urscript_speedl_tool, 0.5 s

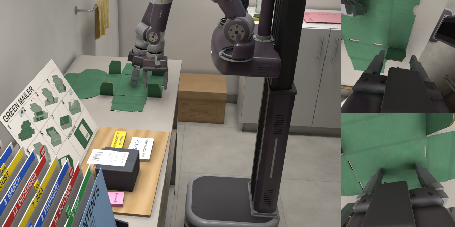R -140 855 1896, -21 98 3, 5 -2 100, 94. L -45 822 1750, 1 100 2, 100 0 -5, 72. Base. Camera 881, 1 48 88, 100 -2 0

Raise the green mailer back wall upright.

speedl(in_tool([-0.004, 0.000, 0.022, 0.00, 0.00, 0.00]), a=5) # right
rq_move(0) # right
speedl(in_tool([0.003, -0.002, 0.027, 0.00, 0.00, 0.00]), a=5) # left
rq_move(61) # left
set_base([0.000, 0.000, 0.000])
